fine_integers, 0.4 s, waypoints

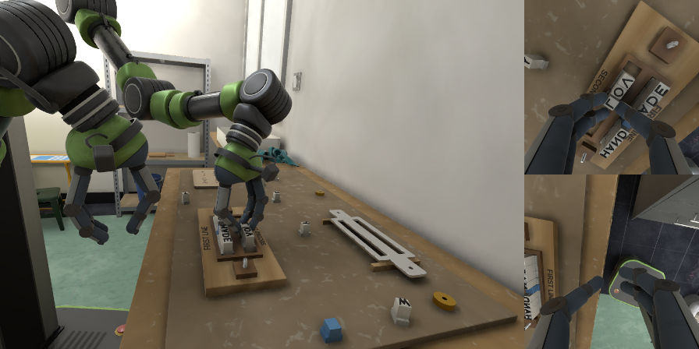R 405 -290 899, 0 0 -100, -86 -51 -1, 21, tips 0 -20 145, 12 18 147, -12 19 147. L 574 -174 859, 10 4 -99, -73 -68 -10, 7, tips 0 12 145, 12 -14 147, -12 -10 146. Base. Camera 596 -625 1080, 2 96 -27, 100 0 7
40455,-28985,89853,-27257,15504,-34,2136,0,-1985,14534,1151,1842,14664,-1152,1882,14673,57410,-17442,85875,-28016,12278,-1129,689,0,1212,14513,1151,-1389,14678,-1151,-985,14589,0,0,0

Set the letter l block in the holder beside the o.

40450,-28975,89857,-27264,15508,-40,2122,0,-1993,14531,1151,1800,14655,-1152,1892,14668,57392,-17460,85778,-28016,12283,-1134,359,0,1135,14458,1152,-1310,14604,-1152,-961,14553,7,18,5
